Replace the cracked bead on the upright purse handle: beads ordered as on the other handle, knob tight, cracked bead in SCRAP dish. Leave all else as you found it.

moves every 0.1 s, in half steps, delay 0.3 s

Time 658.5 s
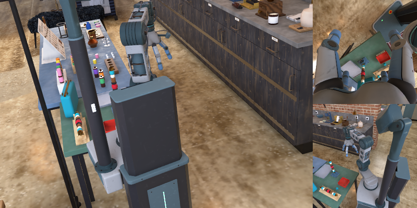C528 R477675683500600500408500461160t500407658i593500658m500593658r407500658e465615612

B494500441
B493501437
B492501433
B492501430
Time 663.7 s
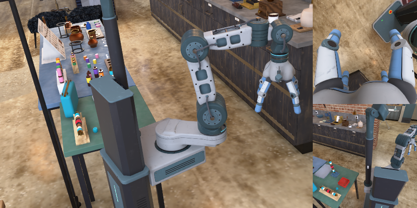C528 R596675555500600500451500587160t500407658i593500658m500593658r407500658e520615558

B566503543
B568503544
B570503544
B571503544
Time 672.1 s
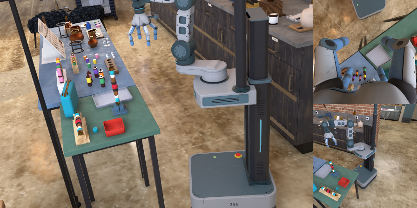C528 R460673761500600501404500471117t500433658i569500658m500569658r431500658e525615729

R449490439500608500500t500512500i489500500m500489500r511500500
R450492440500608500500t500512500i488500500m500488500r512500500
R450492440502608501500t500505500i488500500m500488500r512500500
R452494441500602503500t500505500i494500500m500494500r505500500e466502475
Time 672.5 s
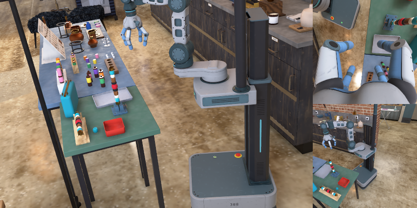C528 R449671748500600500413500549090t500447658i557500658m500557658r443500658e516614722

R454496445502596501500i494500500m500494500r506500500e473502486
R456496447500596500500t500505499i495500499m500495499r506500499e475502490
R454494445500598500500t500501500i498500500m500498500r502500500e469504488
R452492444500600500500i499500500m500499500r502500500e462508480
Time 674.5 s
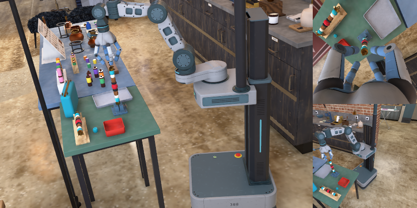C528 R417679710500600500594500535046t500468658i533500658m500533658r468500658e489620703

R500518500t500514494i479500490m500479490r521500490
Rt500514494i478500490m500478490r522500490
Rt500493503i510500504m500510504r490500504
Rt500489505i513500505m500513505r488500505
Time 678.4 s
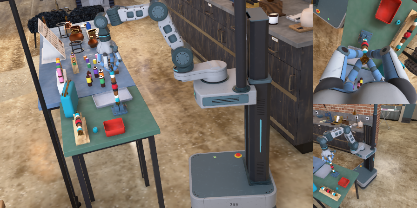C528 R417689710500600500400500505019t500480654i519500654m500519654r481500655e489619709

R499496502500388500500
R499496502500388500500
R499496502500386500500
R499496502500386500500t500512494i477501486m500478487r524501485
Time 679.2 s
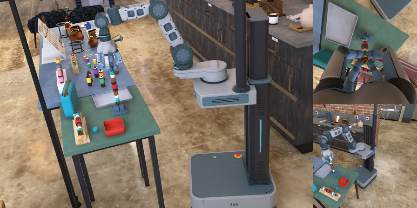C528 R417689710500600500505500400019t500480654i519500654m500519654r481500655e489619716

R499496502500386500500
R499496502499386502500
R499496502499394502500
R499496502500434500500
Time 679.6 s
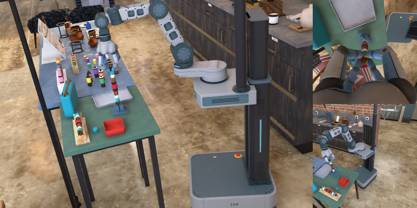C528 R417689710501600500577500436019t500480654i519500654m500519654r481500655e488619720

R497496500500476500500
hold
hold
R500500500500500500500
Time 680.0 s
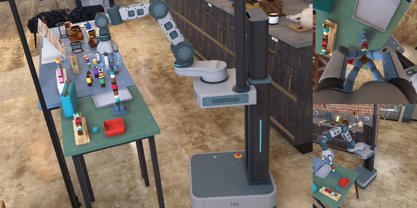C528 R417689710501600500600499492019t500480654i519500654m500519654r481500655e488620722

hold
Rt500511495i477501486m501478487r524501485
Ri477501486m501478487r524501485
Rt500509495i480501488m501481489r521501487
R499498502500506500500t500504498i491501496m500492496r509501496
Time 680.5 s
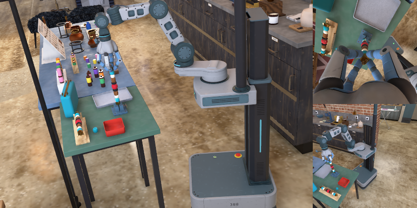C528 R417689710501600500600499493019t500480654i519500654m500519654r481500655e488620722

R499496502500514500500t500499500i501500500m500501500r499500500
R497496500500516500500t500497500i503500500m500503500r497500500
R497498500500514500500t500497500i503500500m500503500r497500500
R500498500502522501500
R500500500502538501500
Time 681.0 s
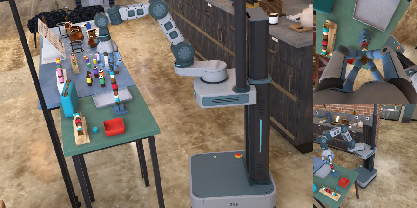C528 R417689710501600500599499487022t500479655i520500655m500521655r479500656e488620722

R501500498500566500500
R500500500500592500500
R500500500500604500500t500499500i502500500m500502500r498500500
R500500500500606500500t500498501i503500501m500502501r497500501
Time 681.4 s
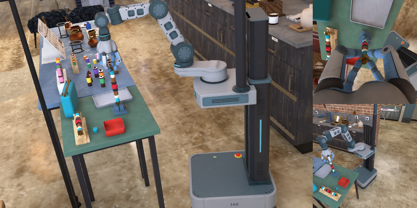C528 R417688710500600500595500470027t500477654i522500655m500523655r477500655e488620721

R500500500500608500500m500503501
R500500500500608500500t500497502i504500502m500503502r497500501
R500500500500608500500t500496502i504500502m500504502r496500501
R500500500500608500500i504500501
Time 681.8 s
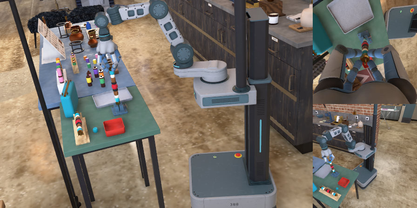C528 R417688710500600500552500415029t500476655i524500655m500524655r475500656e488619719

R500500500500608500500t500497501i503500501m500503501
R500500500500608500500
R500500500500608500500
R502500501500608500500
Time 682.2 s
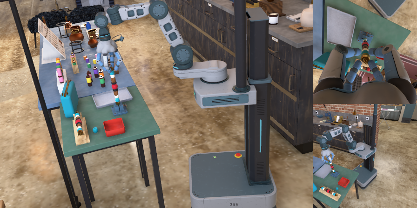C528 R417688710500600500475500403037t500472657i528500657m500528657r472500657e489619716

R502500501500608500500
R500500500500608500500
R500500500498606499500
R500500500500606500500
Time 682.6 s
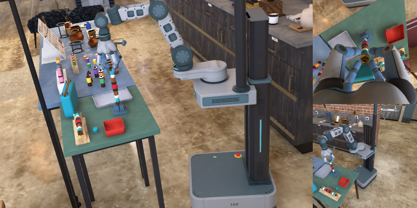C528 R417688710500600500413500450040t500471657i529500657m500529658r471500657e489619713

R500498500500608500500
R500498500500608500500
R500500500500608500500
R500500500500608500500
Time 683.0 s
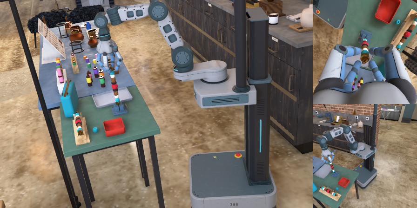C528 R417688710500600500404500526040t500471657i529500657m500529658r471500657e489619710

R500500500500608500500
R500500500500608500500
R500500500502608501500
R500500500502608501500
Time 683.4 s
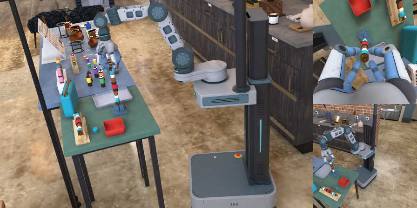C528 R417688710500600500461500592040t500471657i529500657m500529658r471500657e489619706

R500500500500608500500
R500500500500608500500
R500500500500608500500
R501498498500604500500
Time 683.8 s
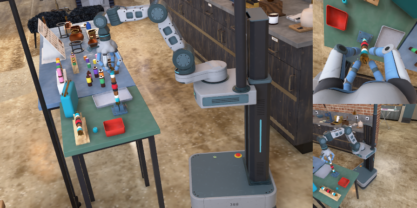C528 R417688710500600500529500596040t500471657i529500657m500529658r471500657e489620704

R502500501500572500500
hold
R500500500
R498500499500500500500
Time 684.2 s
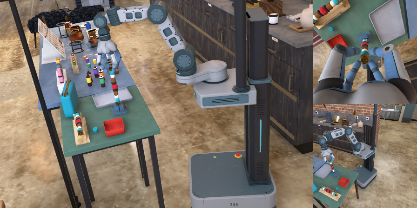C528 R417688710500600500588500547040t500471657i529500657m500529658r471500657e489620702

hold
R500500500
R502498501500496500500t500509500i491500500m500490500r508500501
R502500501500490500500t500512500i488500500m500488500r511500501
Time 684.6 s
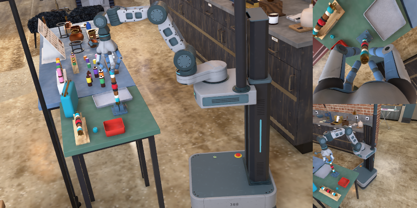C528 R417688710500600500594500535040t500471657i529500657m500529658r471500657e489620701

R500500500500486500500t500512500i488500500m500488500r511500500
R500500500500486500500t500503499i496500498m500495498r504500498
R500500500500486500500t500504497i494500496m500492495r507500495
R500500500500484500500i494500496m500491495r508500495
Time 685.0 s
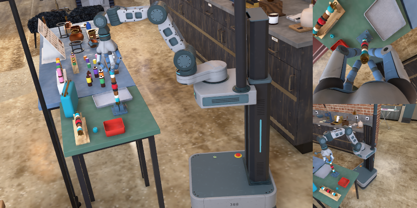C528 R417688710500600500593500538027t500477658i524500658m500523658r476500658e489620701

R500500500500470500500m500492496
R500498500500434500500r507500497
R500498500500404500500m500492496
R500498500500392500500t500505498i493500497m500491496r508500497
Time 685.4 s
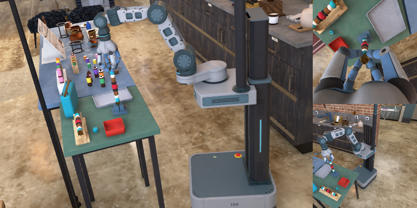C528 R417689710500600500588500548021t500480657i520500656m500520657r479500657e489620702

R500498500500390500500t500506497i492500496m500490495r510500496
R499498502500390500500i491500496m500489495
R499498502499390502500
R499498502499390502500
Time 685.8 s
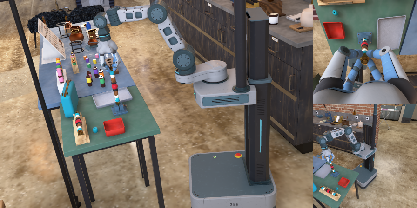C528 R417689710500600500535500594021t500480657i519500656m500520657r479500657e489619704

R500496503500390500500
R499498502500390500500
R499498502500390500500
R500496503500390500500
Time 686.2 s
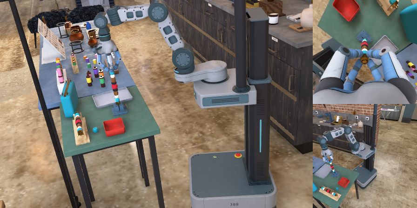C528 R417689710500600500456500590020t500480656i519500656m500520657r479500657e489619707

R499498502500390500500
R499498502500390500500
R499496502500390500500
R499498502500390500500
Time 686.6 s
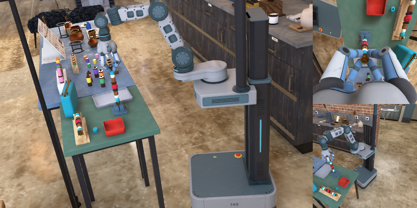C528 R417689710500600500408500540020t500480656i519500656m500520657r480500657e489619709

R499498502500390500500
R498496503500390500500
R498496503500390500500
R499498502500390500500
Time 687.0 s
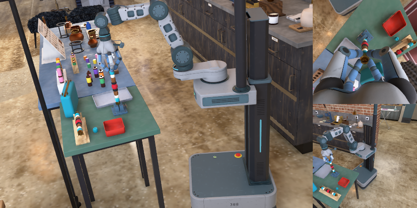C528 R417689710500600500413500452020t500480656i519500656m500520657r480500657e489618714

R499498502500390500500
R499496502500390500500
R499496502500390500500
R499496502499390502500
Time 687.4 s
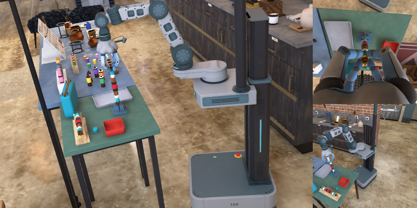C528 R417688710500600500465500406020t500480656i520500657m500520657r480500657e489619716

R499494502499390502500
R497494500500390500500
R497494500500390500500
R499494502499390502500
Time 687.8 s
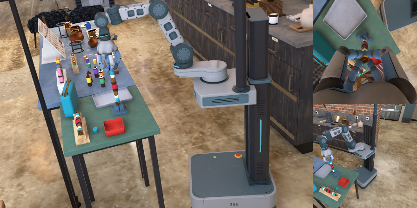C528 R417688710500600500544500410020t500480656i520500657m500520657r480500657e488619720

R499492502499408502500
R499494502499448502500
hold
hold
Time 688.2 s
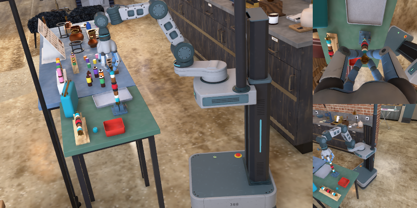C528 R417688710501600500595499470020t500480656i520500657m500520657r480500657e488620722

R500494500502510501500t500505498i492499496m500490495r508499496
R500496500502520501500t500502499i497500498m500496498r503500498
R500498500500532500500t500499500i501500500m500501500r499500500
R499498502500546500500t500497500i503500500m500503500r497500500
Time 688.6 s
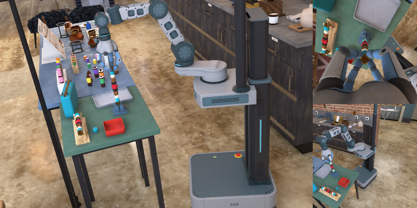C528 R417688710500600500600500492021t500480656i519500656m500520657r479500657e488620723

R500498500500572500500t500496500i504500500m500504500r496500500e502496484
R500500500500596500500t500496500
R500500497500606500500t500498500
R500500500500608500500t500498500i502500500m500502500r498500500
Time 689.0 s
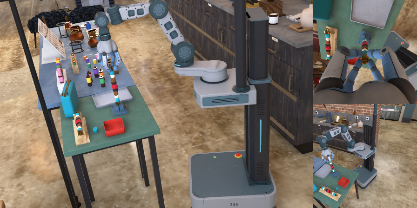C528 R417688710500600500594500465025t500478656i521500657m500523658r477500657e488620721

R500500500500608500500t500498501i502500501m500502500
R500500500500608500500i502500501
R500500500501608498500i502500501
R500500500501610498500
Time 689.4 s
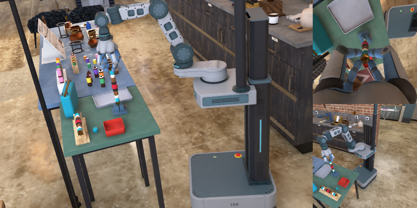C528 R417688710500600500542500409031t500475656i524500657m500525657r474500657e489619718

R500500500500610500500
R500500500500608500500
R500500500500608500500
R500500500500608500500
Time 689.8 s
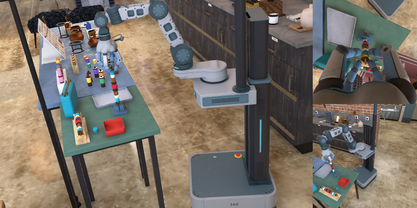C528 R417688710500600500474500404034t500474657i526500658m500527657r474500657e489619716

R500500500500608500500
R500500500500608500500
R500500500500608500500
R500500500500608500500
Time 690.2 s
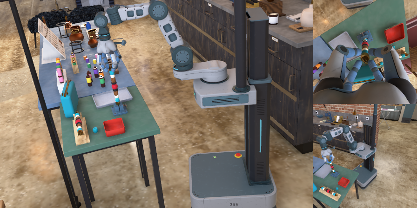C528 R417688710500600500408500461034t500474657i526500658m500527657r474500657e489619712

R500500500500608500500
R500500500500608500500
R500500500500608500500
R502500501500610500500
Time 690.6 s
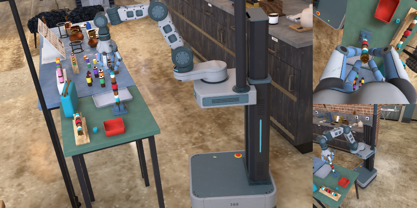C528 R417688710500600500408500538034t500474657i526500658m500527657r474500657e489619709

R500500500502610501500
R500498500502608501500
R500498500500608500500
R500500500500608500500
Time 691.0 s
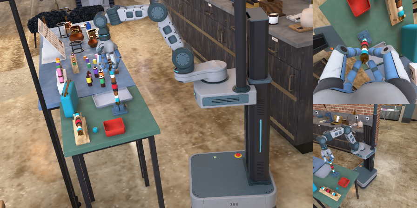C528 R417688710501600500454501589034t500474657i526500658m500527657r474500657e489619707

R500500500500608500500
R501500498500608500500
R502500501500608500500
R500500500500602500500
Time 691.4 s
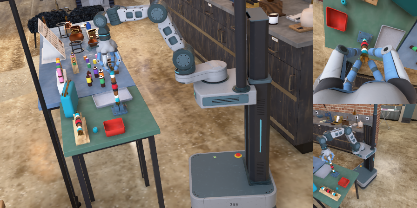C528 R417688710500600500532500595034t500474657i526500658m500527657r474500657e489620704

R500500500502564501500
R500500500502524501500
hold
hold
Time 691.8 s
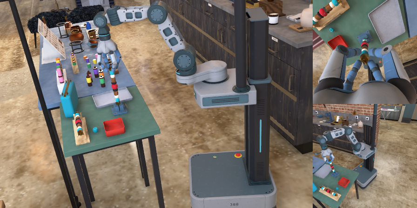C528 R417688710500600500592500539034t500474657i526500658m500527657r474500657e489620701

hold
hold
hold
R501500498
hold
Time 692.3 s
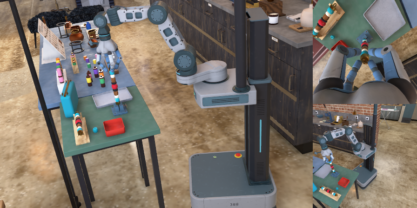C528 R417688710500600500594500535034t500474657i526500658m500527657r474500657e489620701

hold
hold
R500500503500492500500t500506500i495500500m500494500r505500500
R502500501500486500500t500510500m500490500r510500500
R500502500500486500500t500505500i495500500m500495500
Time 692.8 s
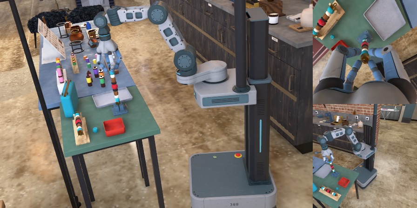C528 R417688710500600500594500535034t500474657i526500658m500527657r474500657e489620701

R500502500500488500500t500502500i495500500m500495500r504500500
R500502500498486499500t500499500i495500500m500499500r499500500
R499502502498476499500t500504498i497500498m500495498r505500498
R500500500500444500500t500508497i493500496m500491496r510500496
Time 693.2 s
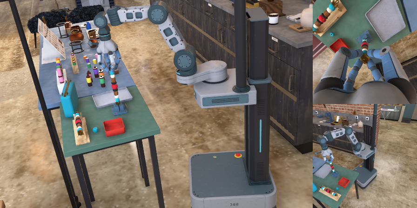C528 R417688710500600500590500543023t500479658i522500658m500521658r480500658e489620701

R500500500500410500500t500510496i489500494m500486493r516500493
R500500500500394500500r514500493
R499500502500390500500
R500500500500390500500
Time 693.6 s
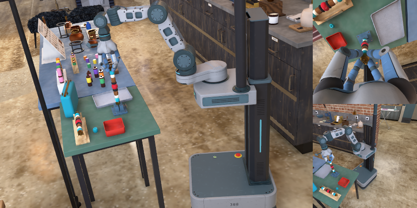C528 R417688710500600500573500568021t500480657i520500657m500520658r480500658e489620702

R500500500500390500500r513500494
R499498502500390500500
R499498502500390500500
R499500502500390500500
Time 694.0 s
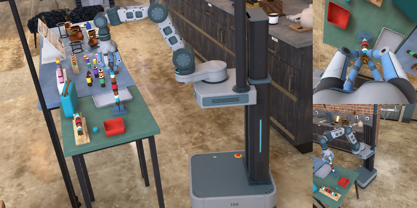C528 R417688710500600500501500600020t500481657i520500657m500520658r480500657e489619704

R499500502500390500500
R499498502500390500500
R499498502498390499500
R499500502498390499500
